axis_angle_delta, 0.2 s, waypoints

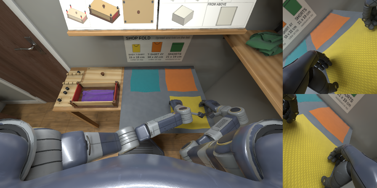R 368 -447 24, 0 1 -100, 99 14 0, 50, tips 15 15 124, 21 79 125, 4 80 125, -13 80 122, -28 81 109. L 370 -247 25, 0 0 -100, -99 14 0, 50, tips 15 -15 124, 21 -79 125, 4 -79 125, -13 -80 122, -27 -82 109. Base. Head 0 60. Camera 99 -3 724, 50 0 -87, 0 -100 0

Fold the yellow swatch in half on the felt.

right position: 0.0 0.0 -0.7; rotation: -0.89 -0.39 -0.23 0.1; gripper: 5.0; thumb: 0.0 0.0 0.0; index: 0.0 0.1 0.0; middle: 0.0 0.0 0.0; ring: 0.0 -0.1 0.0; little: 0.0 0.0 0.0
left position: 0.0 0.0 -0.7; rotation: -0.79 -0.51 -0.35 0.2; gripper: 5.0; thumb: 0.0 0.0 0.0; index: 0.0 0.0 0.0; middle: 0.0 0.0 0.0; ring: 0.0 0.0 0.0; little: 0.0 0.0 0.0
base: 0.0 0.0 0.0
